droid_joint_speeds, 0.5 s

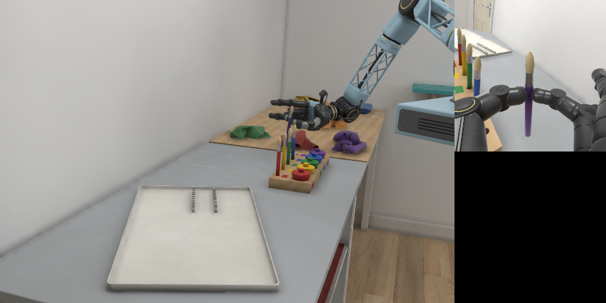R joints 39 67 24 99 63 71 -80, 717 44 148, 18 98 -9, 96 -15 24, 5, tips 0 -17 158, 30 100 174, 0 12 160, -30 111 168. Torso joints 554. Base. Camera -543 1424 510, 73 -63 -25, -64 -76 4

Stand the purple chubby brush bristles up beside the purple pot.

[0.08, 0.02, -0.03, 0.28, 0.19, -0.03, 0.09, 1.00, 0.000, 0.000, 0.000, 0.000, 0.000, 0.000, 0.000, 0.000, 0.000, 0.000, 0.000, 0.000, -0.001, 0.000, 0.000, 0.000]
